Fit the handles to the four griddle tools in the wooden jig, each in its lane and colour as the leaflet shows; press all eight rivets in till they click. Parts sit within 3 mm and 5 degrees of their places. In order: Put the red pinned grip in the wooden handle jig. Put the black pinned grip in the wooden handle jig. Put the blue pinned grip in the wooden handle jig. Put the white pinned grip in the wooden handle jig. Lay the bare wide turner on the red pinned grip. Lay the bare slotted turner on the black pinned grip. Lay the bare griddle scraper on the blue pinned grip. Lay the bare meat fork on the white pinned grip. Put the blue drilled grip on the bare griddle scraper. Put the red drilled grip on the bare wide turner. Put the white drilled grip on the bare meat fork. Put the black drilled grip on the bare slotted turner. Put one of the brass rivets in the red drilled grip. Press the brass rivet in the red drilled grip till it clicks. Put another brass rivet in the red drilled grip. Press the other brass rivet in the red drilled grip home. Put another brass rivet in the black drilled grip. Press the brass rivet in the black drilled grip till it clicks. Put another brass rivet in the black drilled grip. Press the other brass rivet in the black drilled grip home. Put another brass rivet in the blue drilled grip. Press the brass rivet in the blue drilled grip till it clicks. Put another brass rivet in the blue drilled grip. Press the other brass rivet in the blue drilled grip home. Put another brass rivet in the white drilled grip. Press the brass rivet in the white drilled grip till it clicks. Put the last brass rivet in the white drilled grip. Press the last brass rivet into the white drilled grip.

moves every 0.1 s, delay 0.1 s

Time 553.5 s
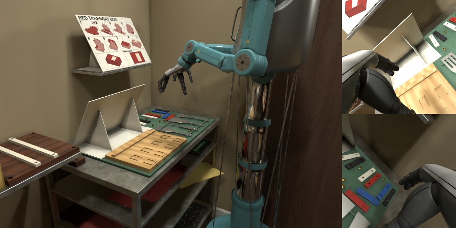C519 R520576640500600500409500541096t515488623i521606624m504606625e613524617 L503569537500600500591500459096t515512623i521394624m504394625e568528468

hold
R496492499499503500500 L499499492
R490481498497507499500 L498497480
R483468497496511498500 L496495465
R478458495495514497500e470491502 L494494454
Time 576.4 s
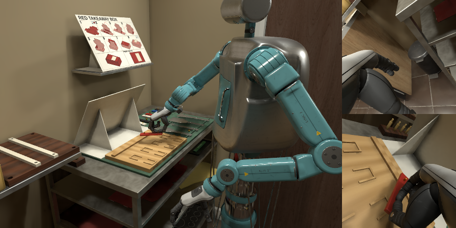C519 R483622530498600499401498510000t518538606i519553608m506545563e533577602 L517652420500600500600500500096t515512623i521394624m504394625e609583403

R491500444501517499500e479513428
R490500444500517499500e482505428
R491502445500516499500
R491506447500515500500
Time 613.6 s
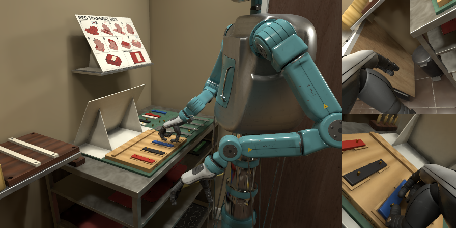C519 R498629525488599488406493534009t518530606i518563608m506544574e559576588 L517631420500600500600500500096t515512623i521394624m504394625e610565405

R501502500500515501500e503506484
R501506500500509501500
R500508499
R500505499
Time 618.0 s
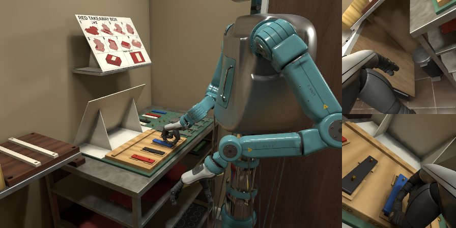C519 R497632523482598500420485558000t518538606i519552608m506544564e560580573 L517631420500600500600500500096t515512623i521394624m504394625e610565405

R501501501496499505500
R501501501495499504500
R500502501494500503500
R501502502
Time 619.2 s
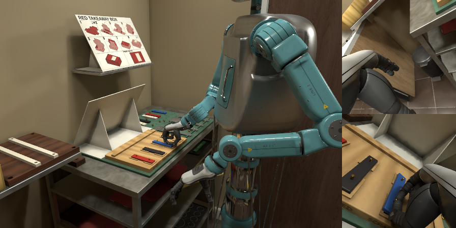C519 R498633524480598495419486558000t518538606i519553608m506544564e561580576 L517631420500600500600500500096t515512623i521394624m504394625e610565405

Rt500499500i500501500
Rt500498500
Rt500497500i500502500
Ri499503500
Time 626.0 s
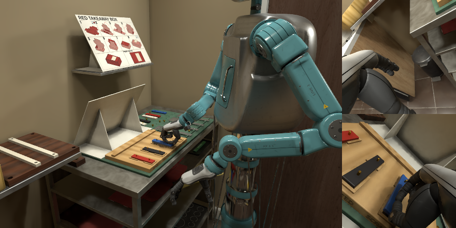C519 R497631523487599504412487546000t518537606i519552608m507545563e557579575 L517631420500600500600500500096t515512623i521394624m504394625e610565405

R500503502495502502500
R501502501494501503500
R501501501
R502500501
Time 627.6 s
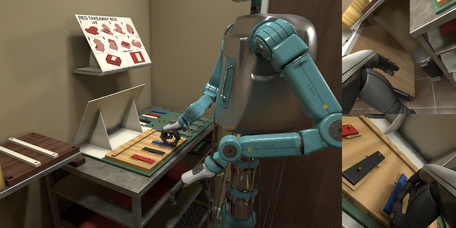C519 R498633524492600505413490548000t517536606i519554608m507545563e556579575 L517631420500600500600500500096t515512623i521394624m504394625e610565405

Rt500490501i498512500m500499506
R500501500t500490501i499510500
Rt500492501i499504500m500500506
Rt501494502i500499500m500500506
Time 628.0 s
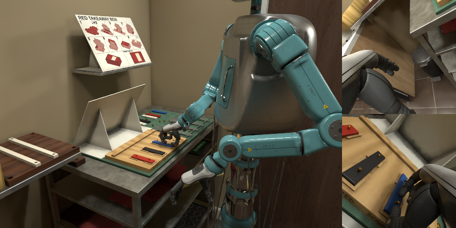C519 R498633523492600505413490548011t517528605i518565608m507544568e556579575 L517631420500600500600500500096t515512623i521394624m504394625e610565405

Rt501496501
Rt501498501
hold
Rt500500501
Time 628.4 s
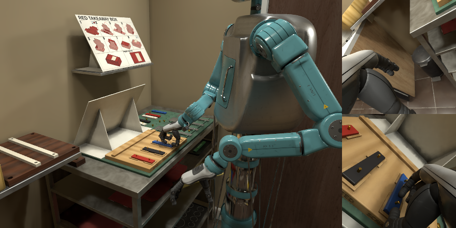C519 R498633523492600504413491548014t517524605i518564608m507544573e556579575 L517631420500600500600500500096t515512623i521394624m504394625e610565405

Rt500501501
hold
Rt500501501
hold
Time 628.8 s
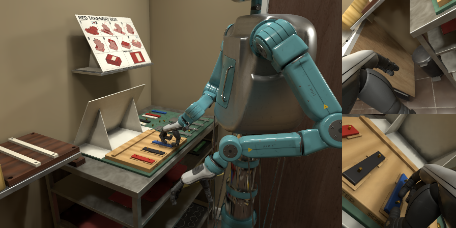C519 R498633523492600504413491548013t517525605i518564608m507544574e556579575 L517631420500600500600500500096t515512623i521394624m504394625e610565405

R497500499500502499500t501501501
R493497497499505498500t501501502
R487497494497509496500
R484500491496512495500
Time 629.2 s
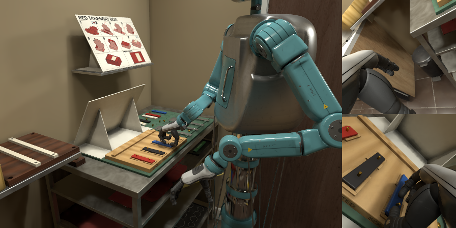C519 R497632523493600504414492551012t518527607i518564608m507544574e555579573 L517631420500600500600500500096t515512623i521394624m504394625e610565405

R487504492497510495500t500501499
R493508496t500501499
R498509499t500502499
R501505501t500503500
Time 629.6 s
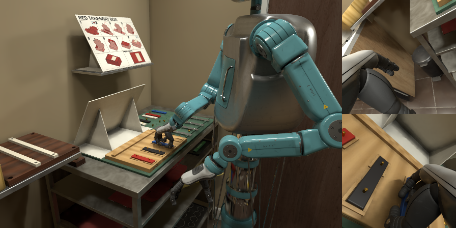C519 R492634519500600500421500561011t518528607i518564608m507544574e552579565 L517632420500600500600500500096t515512623i521394624m504394625e610565405

R502501502
R501500503
R501500503
R502500503
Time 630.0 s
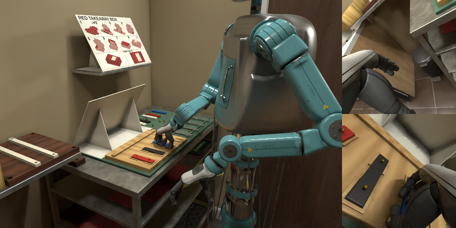C519 R492635520500600500421500561008t518530607i518563607m507544574e553579566 L517631420500600500600500500096t515512623i521394624m504394625e610565405

hold
R501501502
R501499501
R500494501
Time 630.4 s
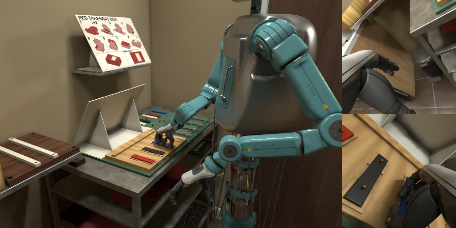C519 R492635520500600500421499561008t518530607i518563607m507544574e553579566 L517632420500600500600500500096t515512623i521394624m504394625e610565405

R501490501500499500500i500501501
R504488502500496500500
R509490504500493500500
R512494506500490500500
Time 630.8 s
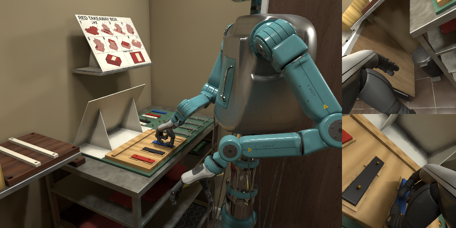C519 R494630521500600500418499558008t518531607i518564608m507544574e553579568 L517632420500600500600500500096t515512623i521394624m504394625e610565405

R510498506500491500500e503498519
R505499503i500499500
hold
hold
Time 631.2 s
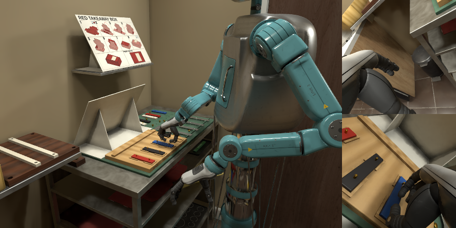C519 R497629523499600500413499550008t518531607i518564608m507544574e555579575 L517631420500600500600500500096t515512623i521394624m504394625e610565405

hold
R500489505
R498478512
R496480527500501500500
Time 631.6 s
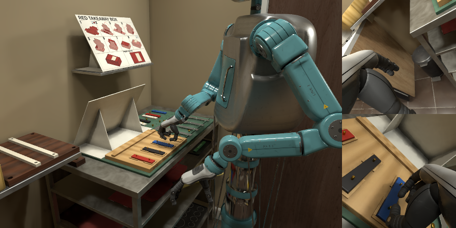C519 R497628524500600500413499550008t518531607i518563608m507544574e555579576 L517631420500600500600500500096t515512623i521394624m504394625e610565405

R494488541501502500500
R494494550501503501500e506489539
R494498552501503501500e507486540
R493500552501503501500e509485538
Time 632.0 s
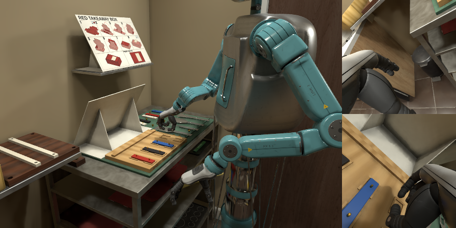C519 R494621542498600501415498552008t518531607i518563608m507544574e556575588 L517631420500600500600500500096t515512623i521394624m504394625e610565405

R493500551500503501500e510484536
R493500552500503501500e511482535
R493500552501503501500e510480533
R494500552501502501500
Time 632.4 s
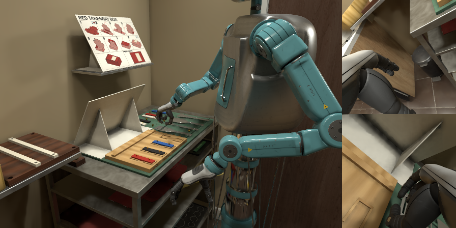C519 R491621565497600502417497556008t518531607i518563608m507544574e560568604 L517631420500600500600500500096t515512623i521394624m504394625e610565405

R493500552501502501500
R492500552501503501500
R491500551501503501500
R483500547501503501500
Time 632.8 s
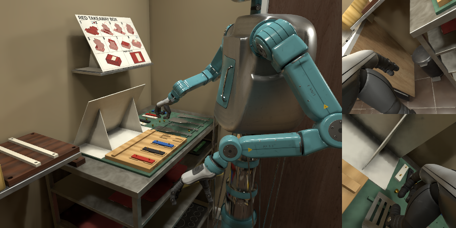C519 R488621587496600503419495559008t518531607i518563608m507544574e564559616 L517631420500600500600500500096t515512623i521394624m504394625e610565405

R473500542501503501500e490488507
R464501535501503501500
R459505529501503501500
R459515523501503501500
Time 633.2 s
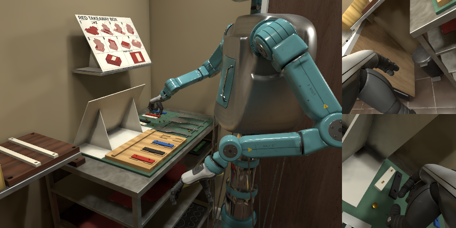C519 R475622604495600504422494562008t518531607i518563608m507544574e561554620 L517631420500600500600500500096t515512623i521394624m504394625e610565405

R464524519
R473526514501501501500
R483521509
R492512503
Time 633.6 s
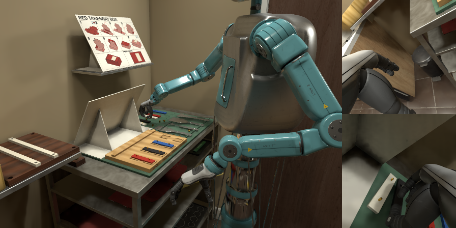C519 R461631612495600505424493565008t518531607i518563608m507544574e550559611 L517631420500600500600500500096t515512623i521394624m504394625e610565405

hold
R500501499500500501500
hold
hold
